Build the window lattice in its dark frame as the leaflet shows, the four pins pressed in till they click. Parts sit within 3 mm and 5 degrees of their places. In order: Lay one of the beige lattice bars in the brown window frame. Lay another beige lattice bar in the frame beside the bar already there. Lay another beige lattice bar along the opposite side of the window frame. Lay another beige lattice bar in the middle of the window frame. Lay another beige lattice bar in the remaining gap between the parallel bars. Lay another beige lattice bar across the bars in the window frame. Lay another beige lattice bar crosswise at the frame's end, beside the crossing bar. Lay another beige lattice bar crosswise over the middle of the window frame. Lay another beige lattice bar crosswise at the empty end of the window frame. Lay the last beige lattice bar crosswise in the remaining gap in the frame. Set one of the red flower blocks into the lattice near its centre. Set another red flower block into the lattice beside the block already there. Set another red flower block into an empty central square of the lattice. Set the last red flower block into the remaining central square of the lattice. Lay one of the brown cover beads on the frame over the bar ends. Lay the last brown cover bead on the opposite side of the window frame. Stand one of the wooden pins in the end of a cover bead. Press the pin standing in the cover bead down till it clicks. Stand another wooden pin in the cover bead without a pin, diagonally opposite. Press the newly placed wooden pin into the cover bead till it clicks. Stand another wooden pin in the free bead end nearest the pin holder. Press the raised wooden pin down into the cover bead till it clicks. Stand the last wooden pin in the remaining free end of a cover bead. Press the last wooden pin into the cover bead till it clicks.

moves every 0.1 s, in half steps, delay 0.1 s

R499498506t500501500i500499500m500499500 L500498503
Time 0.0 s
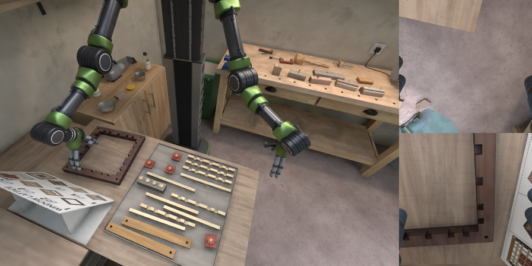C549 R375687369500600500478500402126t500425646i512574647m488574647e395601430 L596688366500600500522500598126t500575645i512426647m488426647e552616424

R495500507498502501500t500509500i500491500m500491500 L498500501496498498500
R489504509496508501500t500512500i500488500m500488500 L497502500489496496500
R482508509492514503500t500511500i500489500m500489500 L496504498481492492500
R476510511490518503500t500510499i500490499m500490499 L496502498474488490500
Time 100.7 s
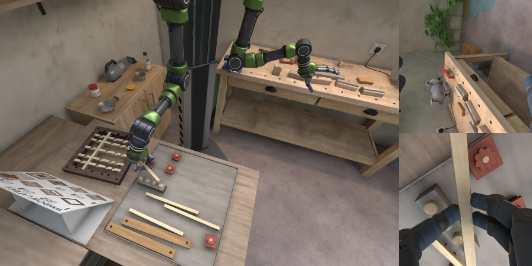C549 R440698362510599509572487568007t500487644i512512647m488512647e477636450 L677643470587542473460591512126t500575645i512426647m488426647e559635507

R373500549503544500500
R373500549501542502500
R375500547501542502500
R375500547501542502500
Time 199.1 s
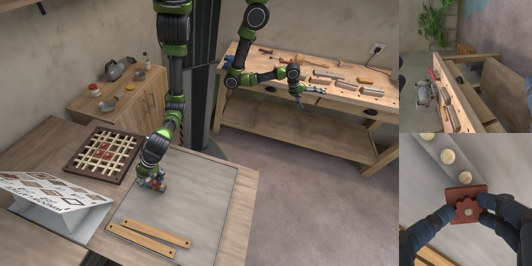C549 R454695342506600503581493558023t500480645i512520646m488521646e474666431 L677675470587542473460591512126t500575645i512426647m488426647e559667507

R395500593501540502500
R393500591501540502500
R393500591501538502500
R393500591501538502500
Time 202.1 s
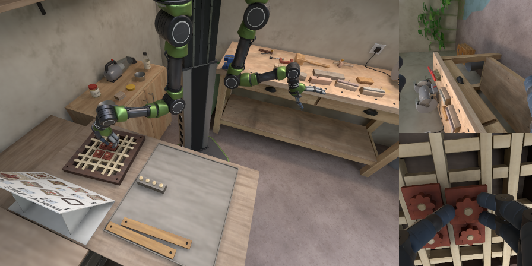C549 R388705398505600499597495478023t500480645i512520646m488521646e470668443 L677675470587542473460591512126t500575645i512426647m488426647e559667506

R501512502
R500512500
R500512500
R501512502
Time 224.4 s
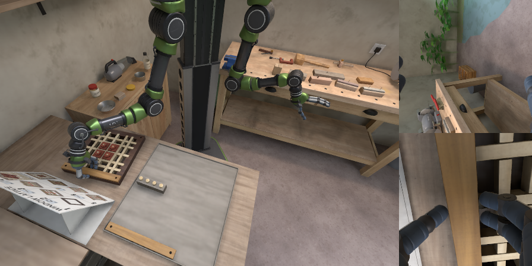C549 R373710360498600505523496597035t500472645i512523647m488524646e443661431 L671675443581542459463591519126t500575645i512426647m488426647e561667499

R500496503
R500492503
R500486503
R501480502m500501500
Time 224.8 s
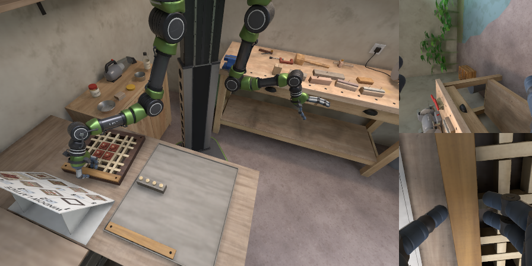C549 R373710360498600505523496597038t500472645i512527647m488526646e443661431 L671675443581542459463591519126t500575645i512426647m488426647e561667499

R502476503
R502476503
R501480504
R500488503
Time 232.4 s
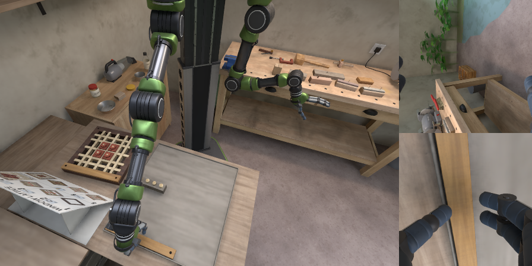C549 R447710288507598520533479592030t500476646i512523647m488523647e458609368 L671675443581542459463591519126t500575645i512426647m488426647e560667499

R502498503e501500494
hold
R501498504
hold
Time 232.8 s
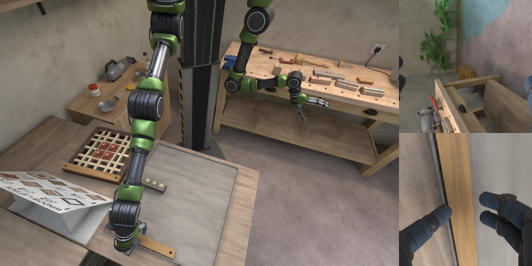C549 R448710287507598520533479592030t500476646i512523647m488523647e458607367 L671677443581542459463591519126t500575645i512426647m488426647e560669499

hold
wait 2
R501494502
R499492498
R499486496
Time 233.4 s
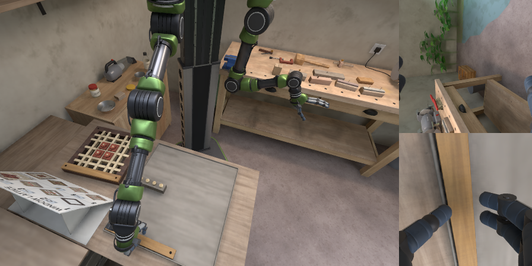C549 R447710287507598520533479592030t500476646i512523647m488523647e458607367 L671677443581542459463591519126t500575645i512426647m488426647e560669499

R498482494e504554522
R498474494e504568528
R500472500e506576533
R501466507e503566530
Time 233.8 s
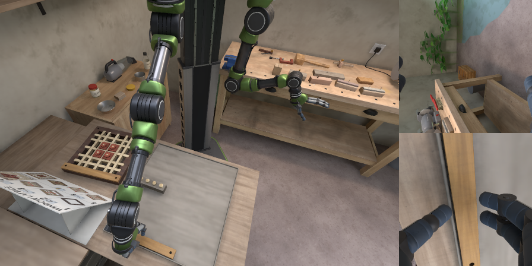C549 R447707286507598520533479592030t500476646i512523647m488523647e459614370 L671677443581542459463591519126t500575645i512426647m488426647e560668499

R501466512e504556528
R504468515e504546525
R503472513e504532518
R504480512e503520510
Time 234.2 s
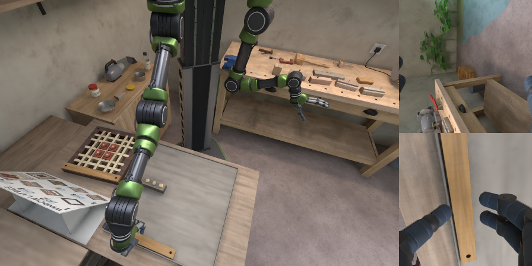C549 R447702286507598520533479592030t500476646i512523647m488523647e459626376 L671677444581542459463591519126t500575645i512426647m488426647e560668499

Re501508502 L501500502
hold
R500496503
hold
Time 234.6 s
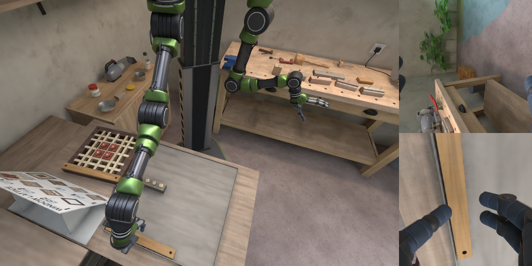C549 R448700288507598520533479592030t500476646i512523647m488523647e460629378 L671677443581542459463591519126t500575645i512426647m488426647e560669499

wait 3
R500502503 L500504503
R500514503e501508494 L501516502e502518499
R500528503e501526494 L501532502e503534498
R501540504e500542497 L501542502e504548499
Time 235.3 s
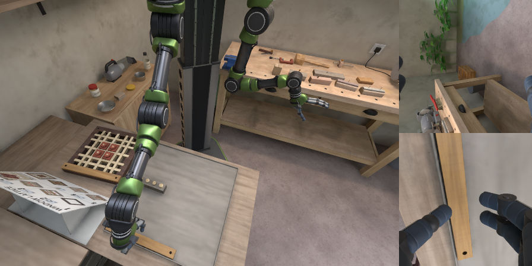C549 R447701288507598520533479592030t500476646i512523647m488523647e460629378 L671678443581542459463591519126t500575645i512426647m488426647e560669499

R502538503e500540497 L500540503e503546498
R502526503e500526497 L500526503e502532499
R501510502500500500500 L501512504
hold
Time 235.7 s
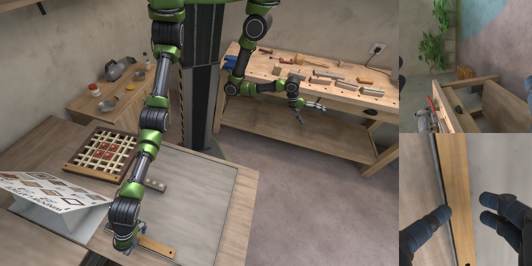C549 R448708288507598520533478592030t500476646i512523647m488523647e460636378 L671684443581542459463591519126t500575645i512426647m488426647e560676499

hold
hold
hold
R501502504
R501508504
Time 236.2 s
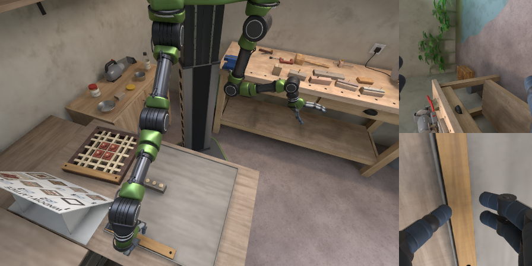C549 R447708287507598520533478592030t500476646i512523647m488523647e460636377 L671685444581542459463591519126t500575645i512426647m488426647e560677499

R499516506500498500500
R501518504
R500518503
R500514503
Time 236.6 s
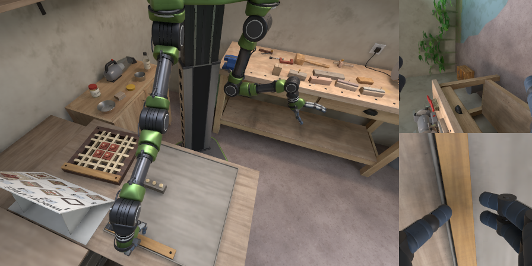C549 R447710288507598521532478592030t500476646i512523647m488523647e459636377 L671685444581542459463591519126t500575645i512426647m488426647e560677499

R500508503
R501504504
R502500506
R504498512
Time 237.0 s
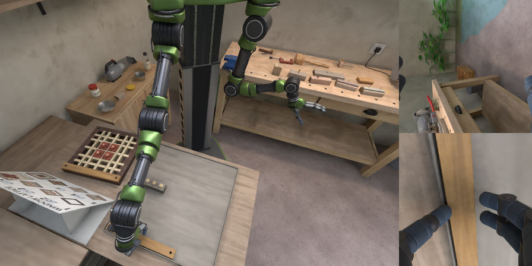C549 R447713288507598521532478592030t500476646i512523647m488523647e459635376 L671685444581542459463591519126t500575645i512426647m488426647e560677499

R505498513
R505498516
R505498516
R505500516
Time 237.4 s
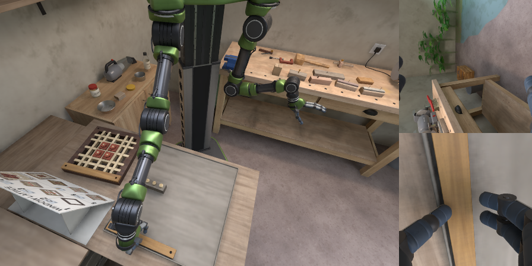C549 R448713289507598520532479592030t500476646i512523647m488523647e460638379 L671685444581542459463591519126t500575645i512426647m488426647e560677499

R505500516
R504500515
R505500516
R505500513
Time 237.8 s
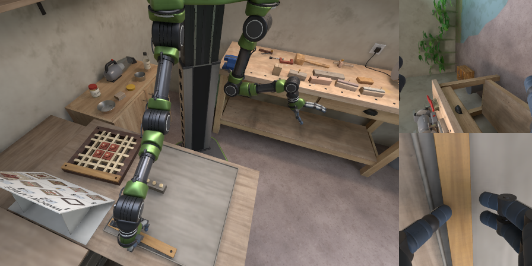C549 R449713291507598520532479592030t500476646i512523647m488523647e460642382 L671685444581542459463591519126t500575645i512426647m488426647e560677499

R505496509t500499500
R501490504
R500480500
R500472500498500501500
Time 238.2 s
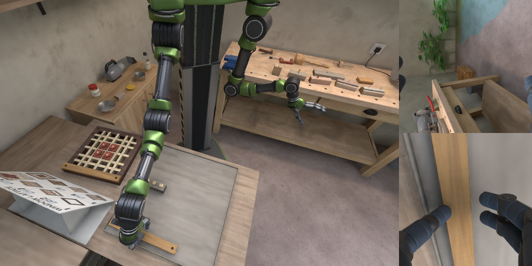C549 R449712293507598520532478592030t500476646i512523647m488523647e461644383 L671685444581542459463591519126t500575645i512426647m488426647e560677499

R500478500490500503500
R500490503481500508500t500501500
R501498504473500508500
R501500504472500509500
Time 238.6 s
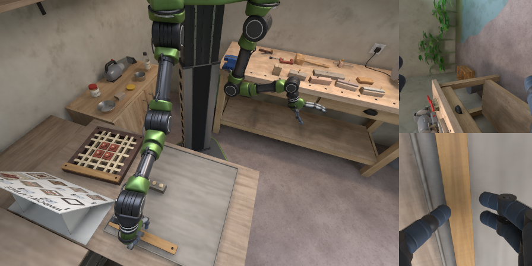C549 R449709292505599516532484593031t500475646i512523647m488523647e461647386 L671685443581542459463591519126t500575645i512426647m488426647e560677499

R501500504481500508500
hold
hold
hold
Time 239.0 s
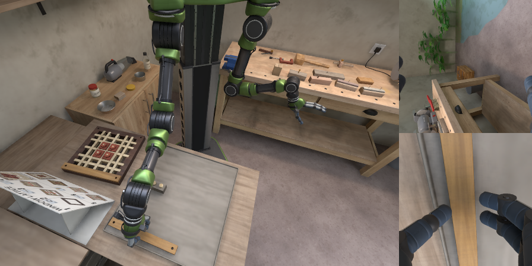C549 R449709292501600503533497595030t500476646i512523647m488523647e463655393 L671685444581542459463591519126t500575645i512426647m488426647e560677499

hold
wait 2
R498496501
hold
hold
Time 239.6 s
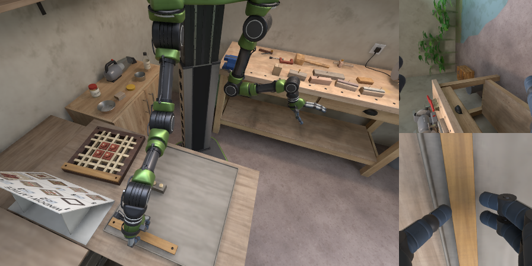C549 R449710292501600503533497595030t500476646i512523647m488523647e463655393 L671685444581542459463591519126t500575645i512426647m488426647e560677499

hold
R501500502497502500500t500496500i500504500m500504500
R501502502497504500500t500495500m500505500
R501506502i500504500m500504500
R501512502
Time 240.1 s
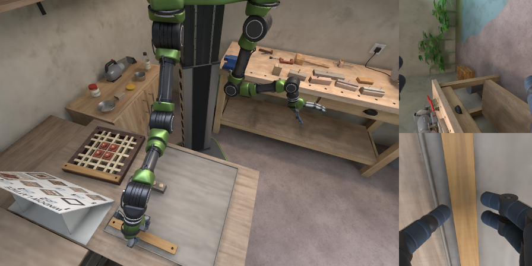C549 R449710292501600502533498594035t500474646i512525647m488525647e463655394 L671685444581542459463591519126t500575645i512426647m488426647e560677499

R501520502
R501526502
R500524503
R500520503
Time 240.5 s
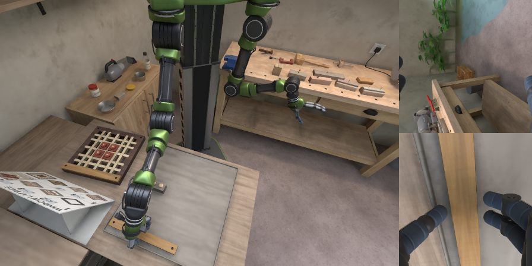C549 R449713292501600502534498594039t500471646i512527647m488527647e463655394 L671685444581542459463591519126t500575645i512426647m488426647e560677499

R500512503
R500508500
R500502500
hold
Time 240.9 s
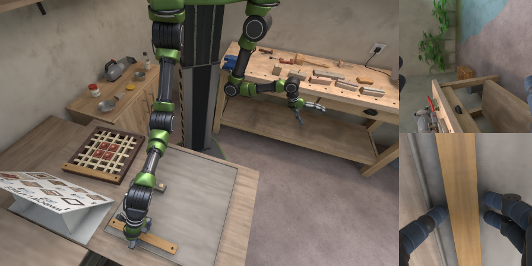C549 R449716292501600502534498594039t500472645i512527647m488527647e463655393 L671685444581542459463591519126t500575645i512426647m488426647e560677499

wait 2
Rt500504500i500495500m500495500
Rt500505500
Ri500495500m500495500
Rt500505500i500495500m500494500
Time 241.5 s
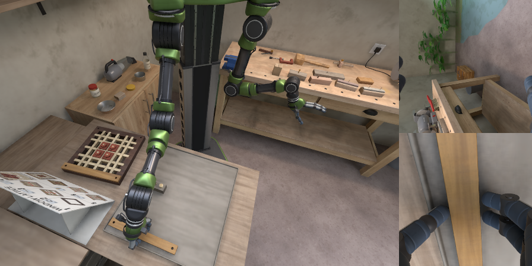C549 R449716292501600502534498594033t500475645i512524647m488524647e463654393 L671685444581542459463591519126t500575645i512426647m488426647e560677499

Rt500503499i500497499m500497499
Rt500510497i500492498m500492498
Rt500516494i500488496m500488496
Rt500518493i500486495m500486495
Rt500518493i500485495m500485495
hold
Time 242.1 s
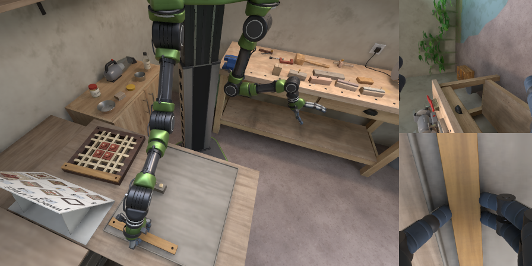C549 R449716292501600502534498594028t500477645i512522647m488522647e463654393 L671685444581542459463591519126t500575645i512426647m488426647e560677499

hold
R500482503
R501464504
R499436506499502498500
R499412508498504497500
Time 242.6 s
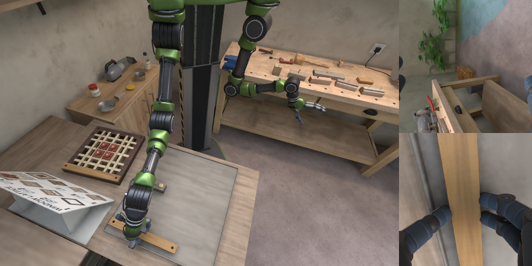C549 R449714292501600502534498594028t500478645i512522646m488522647e463655394 L671685444581542459463591519126t500575645i512426647m488426647e560677499

R495384514495512491500
R492366522493520485500
R487362533492532476500
R485370542489542470500
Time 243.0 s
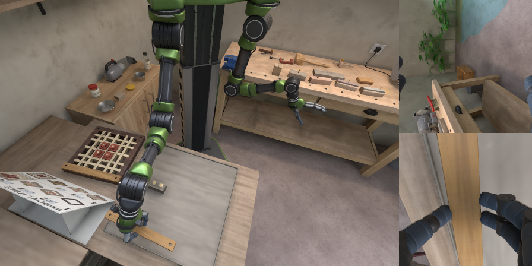C549 R448697293505600499540499592027t500478645i512522646m488522647e462656395 L671685444581542459463591519126t500575645i512426647m488426647e560677499

R484396548486548465500
R483420549484550464500
R483450549483550462500
R483470549485552461500
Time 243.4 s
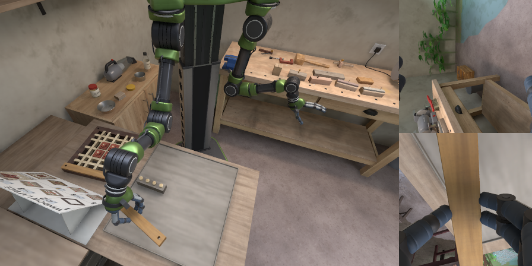C549 R446677300522597487562496578027t500478645i512522646m488522647e459659399 L671685444581542459463591519126t500575645i512426647m488426647e560677499

R483486549485552461500
R483494549483550462500
R481498550482550464500
R481502550482550464500
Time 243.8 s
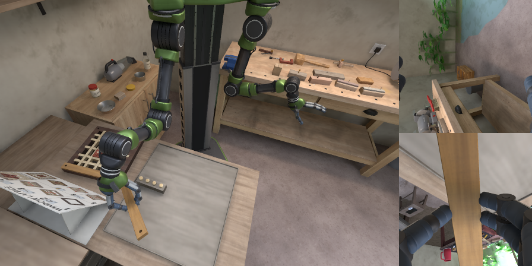C549 R443673308537587468581486557027t500478645i512522646m488522647e457664409 L671685444581542459463591519126t500575645i512426647m488426647e560677499

R481502550482550461500
R478502550482548461500
R477500551482548461500
R475500553482548464500
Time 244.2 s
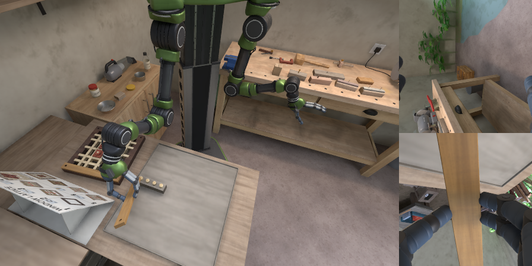C549 R440674316542573447590471532027t500478645i512522646m488522647e457671422 L671685444581542459463591519126t500575645i512426647m488426647e560677499

R473502554482550464500
R473502554480550462500
R473502554480548462500
R469500555480548462500
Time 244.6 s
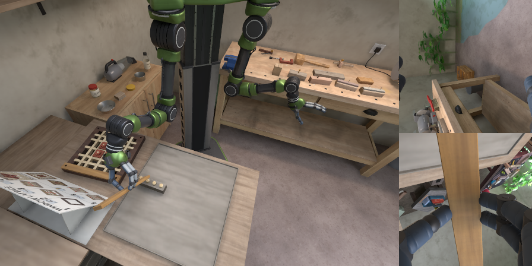C549 R435674324538557427588453510027t500478645i512522646m488522647e460675435 L671685444581542459463591519126t500575645i512426647m488426647e561677499

R468502556480548462500
R465502556479548460500
R463502557481548459500
R463502557482548461500
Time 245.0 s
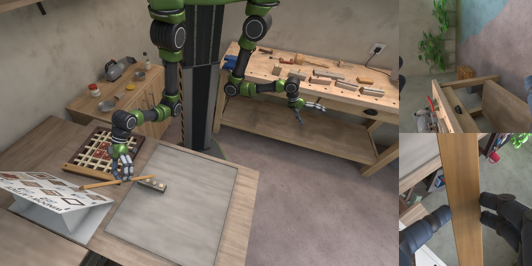C549 R429674333526540412575434492027t500478645i512522646m488522647e466677449 L671685444581542459463591519126t500575645i512426647m488426647e561677499

R462500558482548461500
R462502558480548462500
R458500560479548460500
R458500560480548462500
